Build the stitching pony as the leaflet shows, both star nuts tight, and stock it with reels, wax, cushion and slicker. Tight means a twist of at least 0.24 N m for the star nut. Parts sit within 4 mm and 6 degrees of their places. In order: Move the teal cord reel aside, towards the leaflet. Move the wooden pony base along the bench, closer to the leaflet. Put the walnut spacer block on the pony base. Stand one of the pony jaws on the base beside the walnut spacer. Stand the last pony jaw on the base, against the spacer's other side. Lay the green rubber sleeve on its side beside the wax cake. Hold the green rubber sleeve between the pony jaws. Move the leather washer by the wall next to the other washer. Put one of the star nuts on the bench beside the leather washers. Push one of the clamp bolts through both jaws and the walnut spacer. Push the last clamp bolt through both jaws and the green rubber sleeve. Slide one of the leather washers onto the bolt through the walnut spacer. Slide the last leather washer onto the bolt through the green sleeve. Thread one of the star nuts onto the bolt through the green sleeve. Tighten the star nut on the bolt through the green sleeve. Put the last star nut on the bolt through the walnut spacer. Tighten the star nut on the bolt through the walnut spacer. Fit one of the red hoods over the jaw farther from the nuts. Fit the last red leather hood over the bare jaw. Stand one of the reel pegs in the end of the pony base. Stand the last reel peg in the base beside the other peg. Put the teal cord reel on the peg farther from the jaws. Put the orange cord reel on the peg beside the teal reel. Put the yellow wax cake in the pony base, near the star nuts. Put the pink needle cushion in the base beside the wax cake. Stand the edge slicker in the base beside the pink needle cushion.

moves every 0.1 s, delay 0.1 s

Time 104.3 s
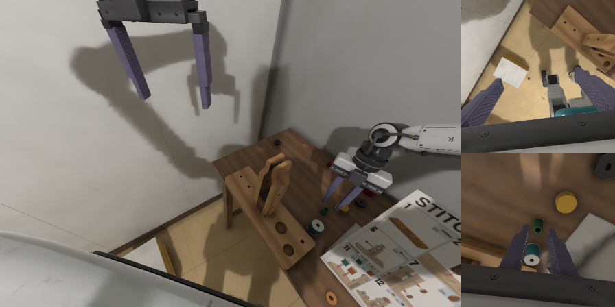C546 R586629312483597481574500433034e615522264 L474543328500600500597500474128e410486290 E515547

hold
hold
hold
R500499500499503503500
R499498499497508507500e511515493
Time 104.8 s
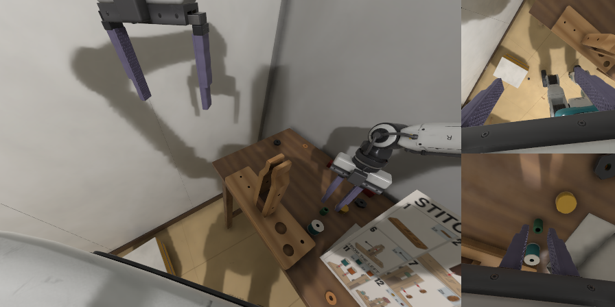C546 R586629312483597481574500433034e613520265 L474544328500600500597500474128e410486290 E515547

R498496498494514512500e519528486
R498494498491519517500e520535483
R498492497489521519500e516539487
R498493497487521519500
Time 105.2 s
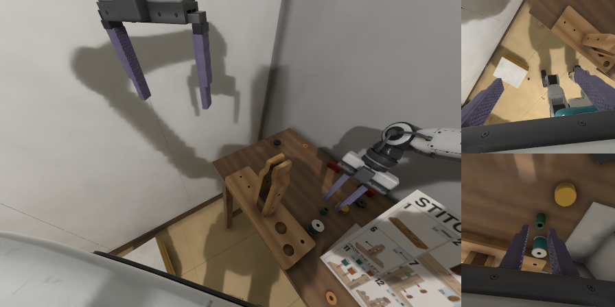C546 R586627311463590478559505419034e620531260 L474543328500600500597500474128e410486290 E515547

R499500497487518517500
R498507499490514514500
R498510499494508508500
R499510500
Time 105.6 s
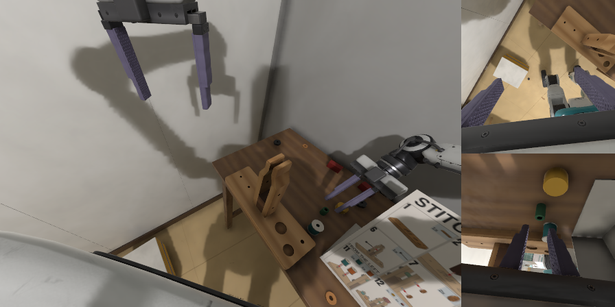C546 R585627310435573477534501406034e621544258 L474543328500600500597500474128e410486290 E515547

R500506500
hold
hold
hold
R500504500
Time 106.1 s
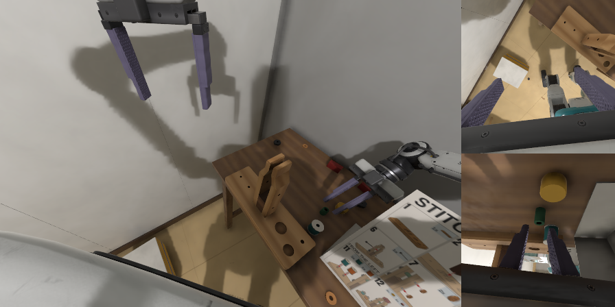C546 R585629310433571477532500405034e620547259 L474543328500600500597500474128e410486290 E515547

R500509500
R499516500
R499521500
R500519500
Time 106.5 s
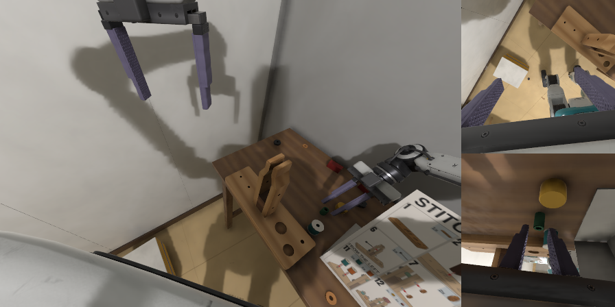C546 R585633310433571477532500405034e619549260 L474543328500600500597500474128e410486290 E515547

R500513500
R500506500
hold
hold
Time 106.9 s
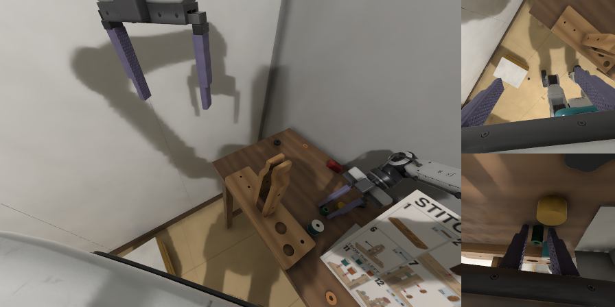C546 R585639310433571477532500405034e617553262 L474543328500600500597500474128e410486290 E515547

hold
R500500500500500500466
hold
hold
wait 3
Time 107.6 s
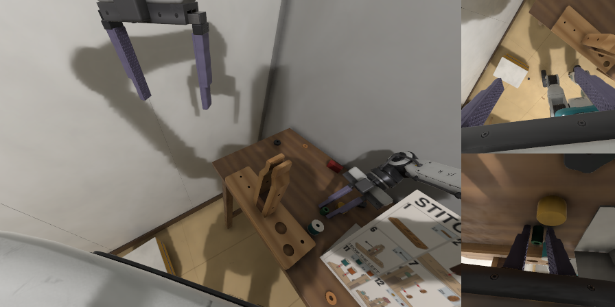C546 R585639310433571477532500405020e617553262 L474543328500600500597500474128e410486290 E515547

hold
hold
R500496500
R500490500
R501486501498502494500
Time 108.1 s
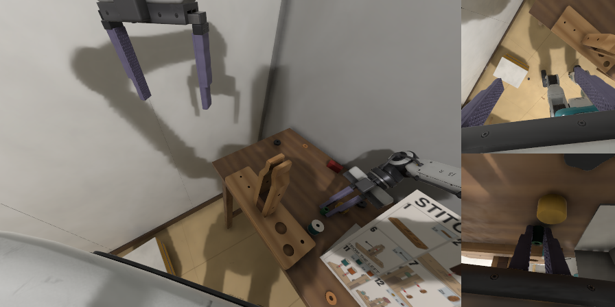C546 R585638310433571477532500405019e618553261 L474543328500600500597500474128e410486290 E515547

R502485502493505483500
R503489502489507473500
R504496503487508468500e488473516
R506501504488509465500e483484519
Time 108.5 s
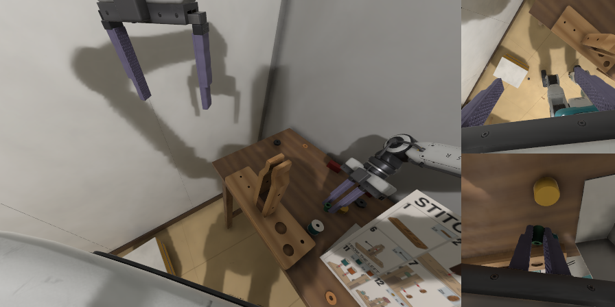C546 R586633311455585473521480404019e619542262 L474543328500600500597500474128e410486290 E515547

R506502504490510464500e477488523
R506501504494511464500e475491524
R506499504496512463500e472493522
R505498505499512463500e469501523
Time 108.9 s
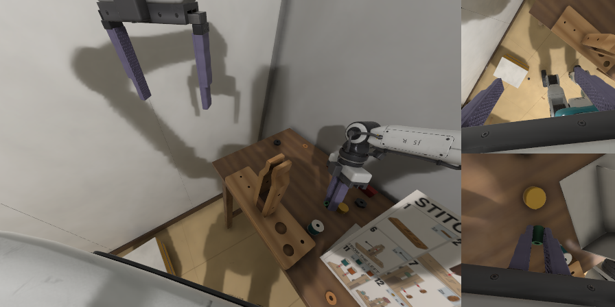C546 R588634312500593465490465407019e610536271 L474544328500600500597500474128e410486290 E515547

R505498506502511463500e467507522
R505498506505510463500e463509522
R505498506507509463500
R504505505506507470500
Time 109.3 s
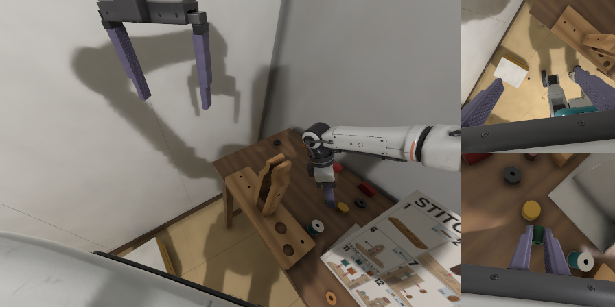C546 R591633315545582465459484410019e595538281 L474543328500600500597500474128e410486290 E515547

R501516503504504482500
R501520501502502492500e485524503
R501514500e496516500
R500507500e501508499
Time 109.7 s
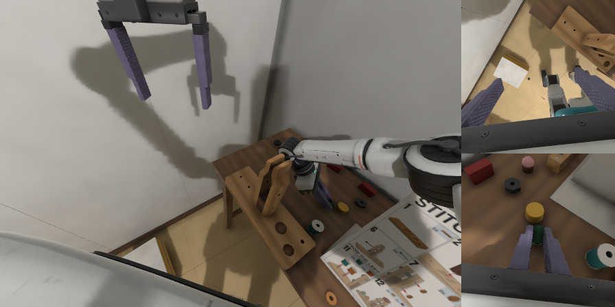C546 R592639316562571465451499413019e581547286 L474543328500600500597500474128e410486290 E515547

Re501504500
R500501500500500500500
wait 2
R500501500500500500510
R500501500500500500508
hold
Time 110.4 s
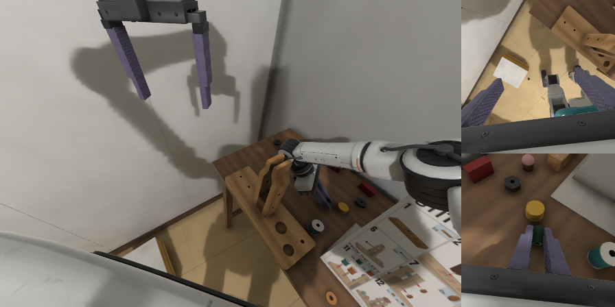C546 R592639316562570465451500413019e581549286 L474543328500600500597500474128e410486290 E515547

hold
hold
hold
R500499500501500503500
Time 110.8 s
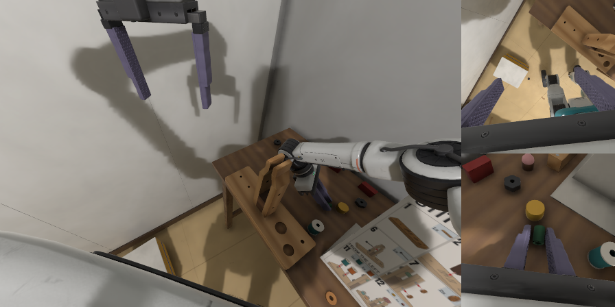C546 R592639316562571465451500413027e581549286 L474543328500600500597500474128e410486290 E515547

R500500500504500506500
R500501500507500512500
R500502500510500518500
R499502500512500522500
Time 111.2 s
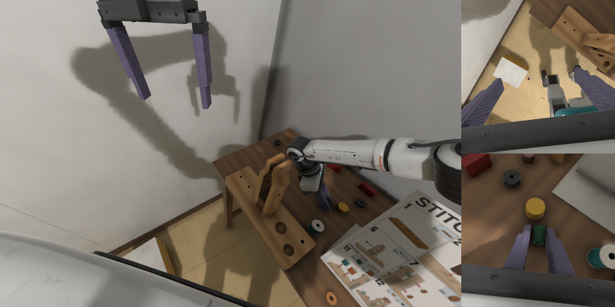C546 R592640316552581471452500412027e588545284 L474543328500600500597500474128e410486290 E515547

R499502500513501524500
R499503501513501524500
R498503501513500524500
R498502500511500521500
